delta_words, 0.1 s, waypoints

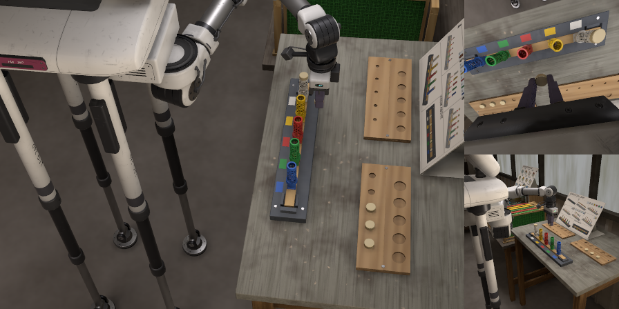R 130 1307 1209, 0 100 0, 15 0 99, 23. Base. Camera 2352, -6 78 62, 100 7 0

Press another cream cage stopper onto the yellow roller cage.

R left 25 down 5 away 37 tipaway 0 close 10 B500500500
